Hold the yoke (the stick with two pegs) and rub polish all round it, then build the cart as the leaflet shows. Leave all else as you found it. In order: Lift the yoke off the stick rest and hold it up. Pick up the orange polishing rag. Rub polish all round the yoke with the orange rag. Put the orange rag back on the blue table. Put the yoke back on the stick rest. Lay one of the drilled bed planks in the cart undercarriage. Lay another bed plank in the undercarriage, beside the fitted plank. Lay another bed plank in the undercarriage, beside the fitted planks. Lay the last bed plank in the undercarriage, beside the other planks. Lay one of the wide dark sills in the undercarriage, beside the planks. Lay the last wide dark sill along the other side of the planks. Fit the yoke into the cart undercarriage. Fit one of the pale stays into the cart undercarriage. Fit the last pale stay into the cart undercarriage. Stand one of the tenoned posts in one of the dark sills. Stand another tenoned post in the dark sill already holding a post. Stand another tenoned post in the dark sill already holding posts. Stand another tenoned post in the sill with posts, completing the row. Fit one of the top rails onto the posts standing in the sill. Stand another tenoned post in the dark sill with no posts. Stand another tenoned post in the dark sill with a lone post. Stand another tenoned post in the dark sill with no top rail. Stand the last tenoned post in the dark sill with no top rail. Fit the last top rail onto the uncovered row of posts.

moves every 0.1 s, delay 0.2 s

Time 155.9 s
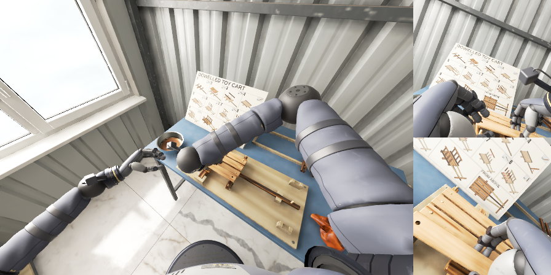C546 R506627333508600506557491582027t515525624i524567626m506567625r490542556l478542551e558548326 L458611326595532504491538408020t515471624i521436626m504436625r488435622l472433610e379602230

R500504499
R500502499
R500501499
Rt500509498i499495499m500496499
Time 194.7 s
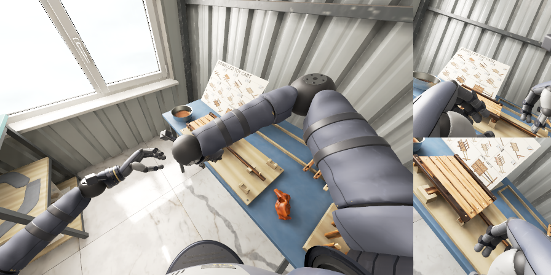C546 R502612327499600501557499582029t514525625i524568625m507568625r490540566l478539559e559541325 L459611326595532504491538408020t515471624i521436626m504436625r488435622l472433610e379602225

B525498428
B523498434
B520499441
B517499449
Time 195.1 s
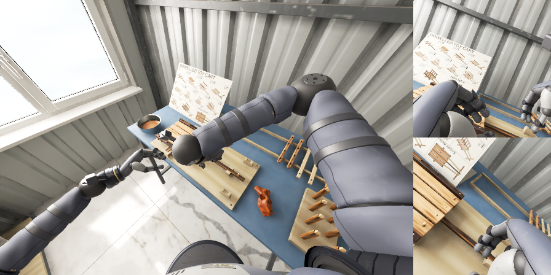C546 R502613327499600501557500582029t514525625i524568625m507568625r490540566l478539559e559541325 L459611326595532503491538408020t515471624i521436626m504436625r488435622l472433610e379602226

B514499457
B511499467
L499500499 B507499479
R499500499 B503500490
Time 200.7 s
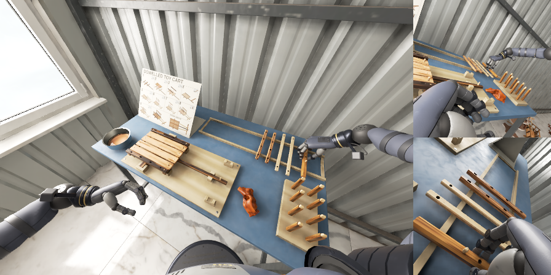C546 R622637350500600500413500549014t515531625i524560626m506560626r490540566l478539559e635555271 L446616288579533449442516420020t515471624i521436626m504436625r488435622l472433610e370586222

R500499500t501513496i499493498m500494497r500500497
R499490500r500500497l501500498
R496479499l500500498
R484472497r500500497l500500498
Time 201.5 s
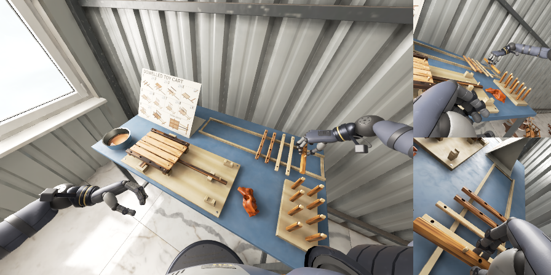C546 R608621348500600500413500549012t515533624i524560626m506560625r490541558l478540553e637553264 L446616288579533449442516420020t515471624i521436626m504436625r488435622l472433610e370586222

R455477492r500501498l500501498
R455478492
R454479492
R453481491r500502499
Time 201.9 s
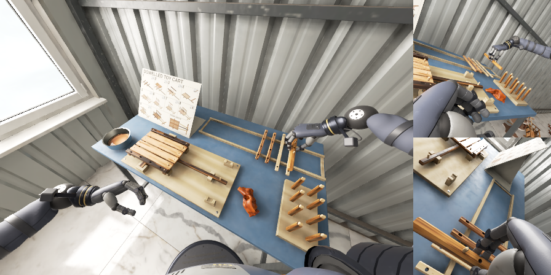C546 R588611344500600500413500549012t515533624i524560626m506560625r490542556l478541551e637552261 L446616288579533449442516420020t515471624i521436626m504436625r488435622l472433610e370586222

R453483490
R452485490500499501500
R452487490
R451490489e492490521
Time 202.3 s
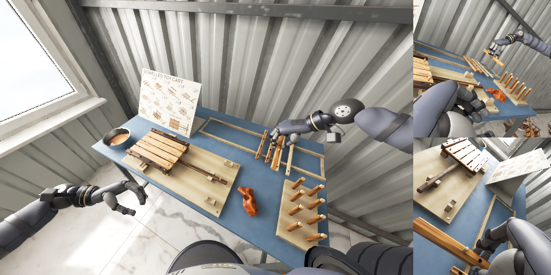C546 R570605341500600500413500549012t515533624i524560626m506560625r490543556l478542551e636551266 L446616288579533449442516420020t515471624i521436626m504436625r488435622l472433610e370586222

R451493488e491486523
R451496486e489489526
R451501485e486491529
R453507484
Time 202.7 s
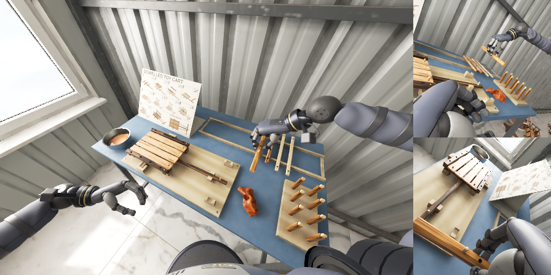C546 R549602336500600500413500549012t515533624i524560626m506560625r490543556l478542551e633546276 L446616288579533449442516420020t515471624i521436626m504436625r488435622l472433610e370586222

R455512484500499500500
R458520483
R463528482
R470535481
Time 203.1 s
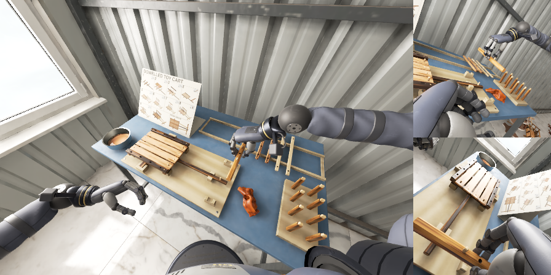C546 R527609328501600500412500548012t515533624i524560626m506560625r490543556l478542551e624544291 L446616288579533449442516420020t515471624i521436626m504436625r488435622l472433610e370585222

R477538483
R484533486e485518517
R490525490e491515511
R496514495e496509504
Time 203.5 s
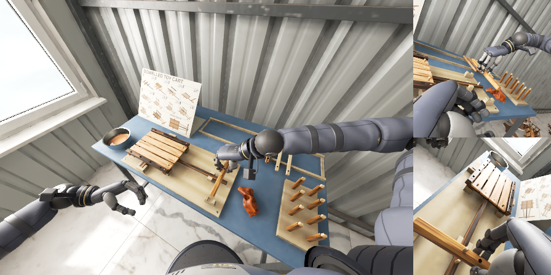C546 R517624321500600500412500548012t515533624i524560626m506560625r490543556l478542551e616551301 L446616288579533449442516420020t515471624i521436626m504436625r488435622l472433610e370586222

hold
R500500500 L500499500
hold
hold
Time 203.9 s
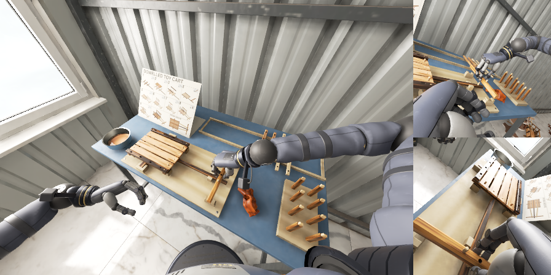C546 R517626320500600500412500548012t515533624i524560626m506560625r490543556l478542551e615553302 L446616288579533449442516420020t515471624i521436626m504436625r488435622l472433610e370585222

R500502501499500501500
R500504501498501502500
R500505501
R500505500
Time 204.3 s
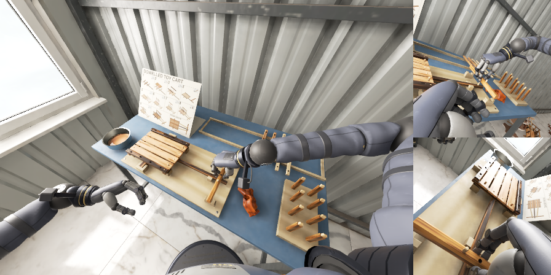C546 R517627320498600498413499548012t515533624i524560626m506560625r490543556l478542551e615553302 L446616288579533449442516420020t515471624i521436626m504436625r488435622l472433610e370585222

R500505500
R500504500
R500503500
hold
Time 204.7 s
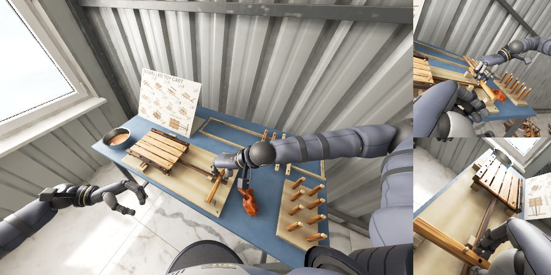C546 R517629321498600498413499548012t515533624i524560626m506560625r490543556l478542551e615555302 L446616288579533449442516420020t515471624i521436626m504436625r488435622l472433610e370585222

hold
hold
R500504499
R500508499
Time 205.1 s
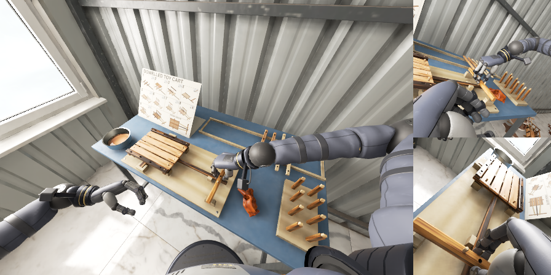C546 R517629321498600498413499548012t515533624i524560626m506560625r490543556l478542551e615555302 L446616288579533449442516420020t515471624i521436626m504436625r488435622l472433610e370585222

R500506500
Rt501509498i499494498m500496499
R500500500t500503499i500498499m500499499
Rt500499500i500501500m500501500
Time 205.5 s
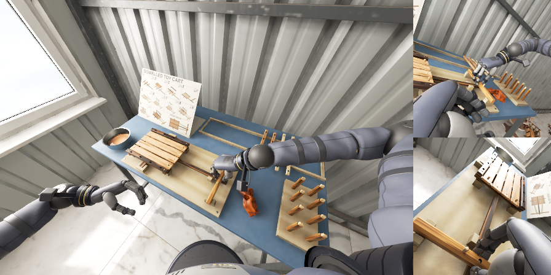C546 R516632320498600498413499549013t515532624i524560626m506560625r490543556l478542551e614557303 L446616288579533449442516420020t515471624i521436626m504436625r488435622l472433610e370585222

Rt500498500i500503500m500502500
Rt500497500i500504500m500503500
Rt500496500i500504500m500504500
Rt500496500i500506500m500505500r500498504l500499504
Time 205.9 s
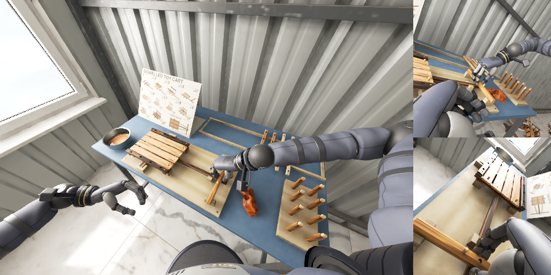C546 R516632320498600498413499548018t515530624i524563626m507562625r490543556l478542551e614557303 L446616288579533449442516420020t515471624i521436626m504436625r488435622l472433610e370585222

Rl500499503
Ri500502500r500498507l501498506
Rr500499504l501500503
R500498500r500500504l500500503
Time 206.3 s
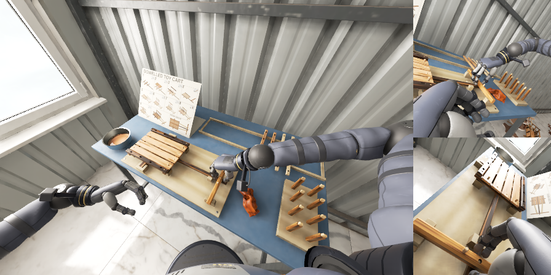C546 R517632320498600498413499548027t515526624i524568626m507567625r490541562l478540556e614557303 L446616288579533449442516420020t515471624i521436626m504436625r488435622l472433610e370585222

R500489500r500500502l500500502
R501477500t500503500i499497500m500497500r500500503l500499503
R506464502t500505499i499497499m500498499l501499501
R514457505t500502500i500498500m500498500l501500501e513471484
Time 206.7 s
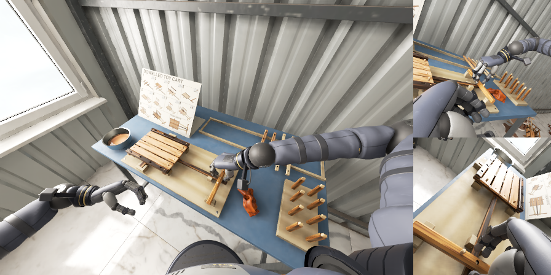C546 R517625320498600498413499548024t515527624i524566626m507566625r490541565l478539559e615554302 L446616288579533449442516420020t515471624i521436626m504436625r488435622l472433610e370585222

R526460510t500503500i500498500
R538469514t500498500i500501500m500501500
R546481518t500499500i500499500m500500501
R549490520500500499500i500501500
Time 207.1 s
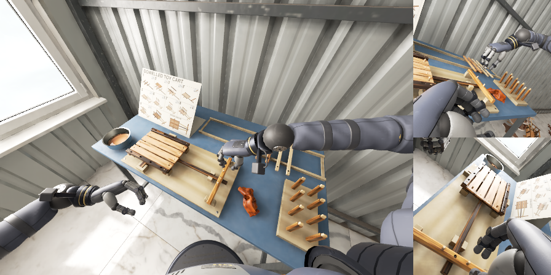C546 R528610325498600499413499549020t515530624i524565625m507565625r490541566l479539560e625544290 L446616288580533449442516420020t515471624i521436626m504436625r488435622l472433610e370585222

R549497521m500499500
R549502520
R550506520
R550508520i500499500
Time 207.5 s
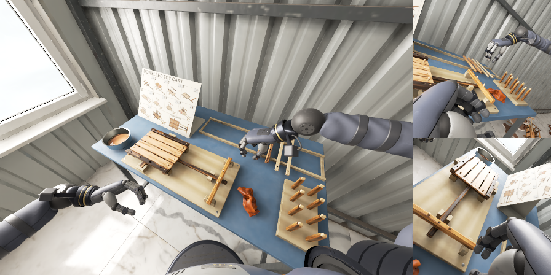C546 R549608333498600499413499549022t515528624i524565625m507565625r490541566l479539560e633548275 L446616288580533449442516420020t515471624i521436626m504436625r488435622l472433610e370585222

R550510520501499499500
R549513519
R548514519e501501494
R548515520e499500499
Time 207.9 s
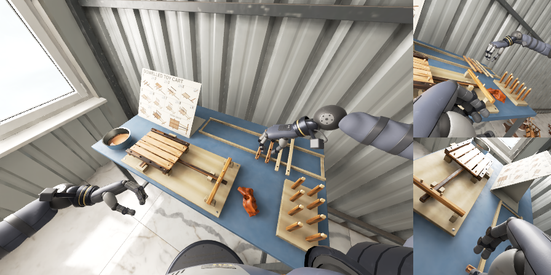C546 R571612342499600499412499548021t515528624i524565625m507564625r490541566l479539560e636551267 L446616288579533449442516420020t515471624i521436626m504436625r488435622l472433610e370585222

R548517520e499501503
R547519519e498502506
R546521518e497501510
R543522517501500499500e495502513
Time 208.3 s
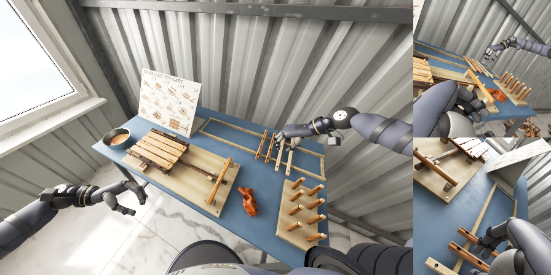C546 R594621351499600499412499548021t515528624i524564625m507564625r490541566l479539560e636552268 L446616288579533449442516420020t515471624i521436626m504436625r488435622l472433610e370586222

R534521514
R524518510
R512510505
hold
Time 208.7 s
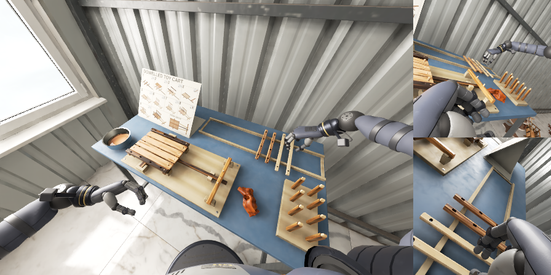C546 R607629356499600500412499548021t515528624i524564625m507565625r490541566l479539560e633553274 L446616288579533449442516420020t515471624i521436626m504436625r488435622l472433610e370585222

hold
hold
R500511499
R501521500
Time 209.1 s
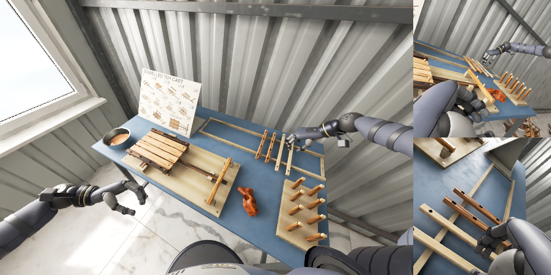C546 R608630357500600500412499548021t515528624i524564625m507565625r490541566l479539560e633553275 L446616288579533449442516420020t515471624i521436626m504436625r488435622l472433610e370585222

R501522500
R500517500
R500509500
hold
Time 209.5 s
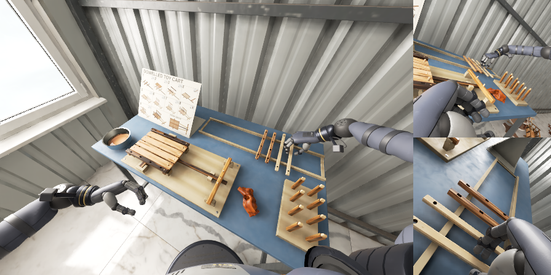C546 R608638356500600500412500548021t515528624i524564625m507565625r490541566l479539560e632556277 L446616288579533449442516420020t515471624i521436626m504436625r488435622l472433610e370585222

hold
Rt500504500i500496500m500496500
Rm500495500
Rt500504500i500495500m500495500
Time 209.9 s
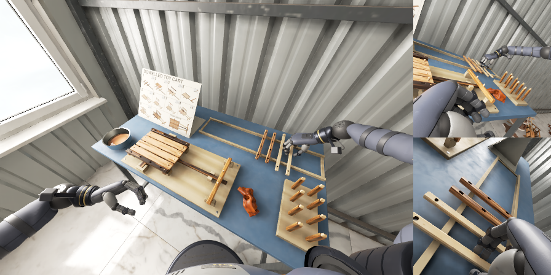C546 R608639357500600500412500548019t515529624i524563625m507564625r490541566l479539560e632556277 L446616288579533449442516420020t515471624i521436626m504436625r488435622l472433610e370585222

Rt500504500i500495500m500495500
Rt500504500i500495500m500495500
Rt500501500i500499500m500499500
Rt501506498i499498499m499498498r500500499l500500499
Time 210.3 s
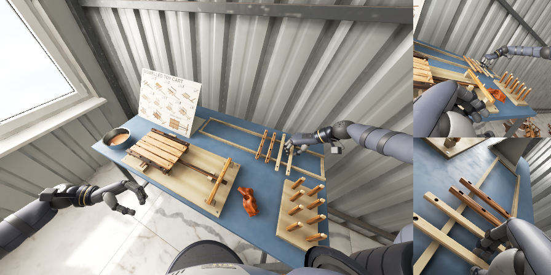C546 R608638357500600500412500548011t515532625i524558626m507558626r490541566l479539560e632556277 L446616288579533449442516420020t515471624i521436626m504436625r488435622l472433610e370585222

Rt501511496i499496498m499496497r500500497l500500497
R500499499t501513496i499495498m499495497
R499490499500501500500i499494498m500494498r500500497l501500497
R498478500500502500500r500500497
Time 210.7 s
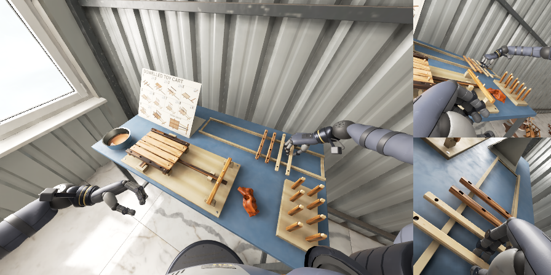C546 R608638356500600500412500548010t515534624i524559625m506558625r490541563l479539557e632556277 L446616288579533449442516420020t515471624i521436626m504436625r488435622l472433610e370585222

R495465500500507500500l500500498
R491456499500512500500r500500497l500500498
R483454497500515500500
R475457496500517500500r499500497l500501498
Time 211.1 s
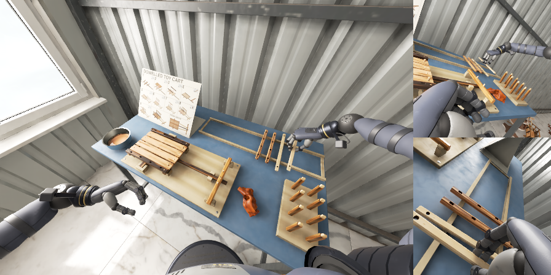C546 R606625356500600500418500557010t515534624i524558625m506558625r491541560l479540554e635553270 L446616288579533449442516420020t515471624i521436626m504436625r488435622l472433610e370585222

R467464496499518500500
R462472496499518500500
R458479495500518501500r500501498l500501498
R456485494500518501500e497494506
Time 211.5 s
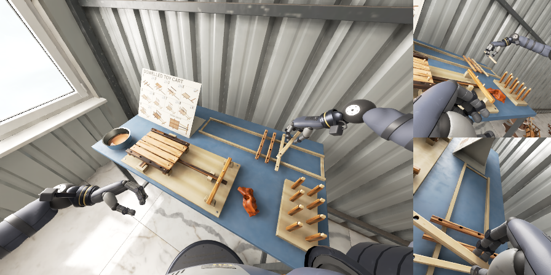C546 R593609355501600500435500576010t515534624i524558625m506558625r490540558l478540552e637552264 L446616288579533449442516420020t515471624i521436626m504436625r488435622l472433610e370586222

R455491494500519501500e495490513
R455495495500519500500r500502499
R455498495500518500500
R455501495500518501500
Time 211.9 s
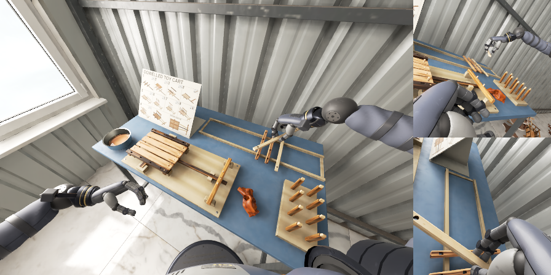C546 R573605352500600500458500591010t515534624i524558625m506558625r490542556l478541551e635549269 L446617288579533449442516420020t515471624i521436626m504436625r488435622l472433610e370586222

R455503495500519501500e482487538
R456504494500519500500
R456505495500519500500
R455508495499519501500
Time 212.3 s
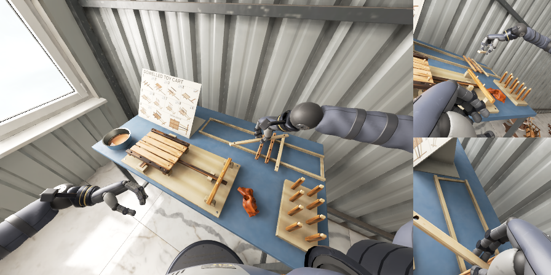C546 R554605350500600500485500599010t515534624i524558625m506558625r490543556l478541551e627543286 L446616288579533449442516420020t515471624i521436626m504436625r488435622l472433610e370586222

R455509494499518500500e456492549
R455510494500518500500e449493547
R455512494500519500500
R454513494500519500500
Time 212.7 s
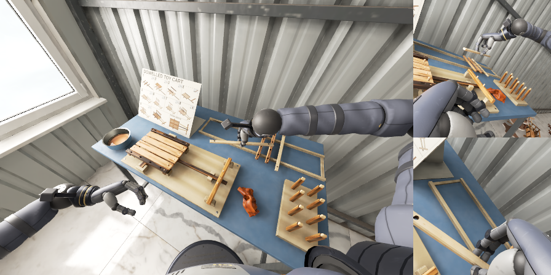C546 R534609347500600500512500599010t515534624i524558625m506558625r490543556l478541551e608540307 L446616288579533449442516420020t515471624i521436626m504436625r488435622l472433610e370586222

R453515494500518500500
R453516494500518500500e436511527
R454518494500517500500e437514520 Le499497501
R456519494500516500500e442518514
